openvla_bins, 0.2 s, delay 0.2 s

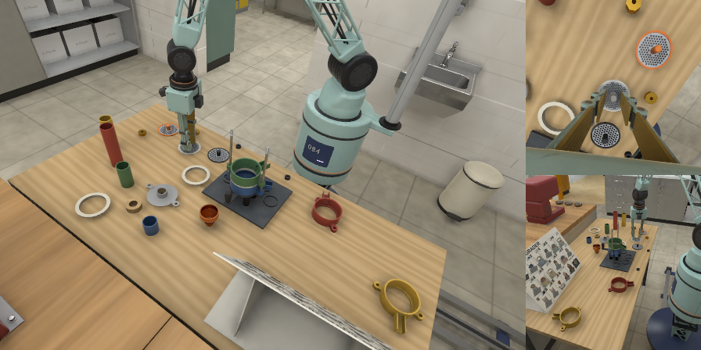R -287 -131 1146, -11 71 70, 21 -67 71, 36. Base. Camera 774, 11 -71 -70

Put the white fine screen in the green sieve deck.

128 128 128 128 128 128 53 128 128 128
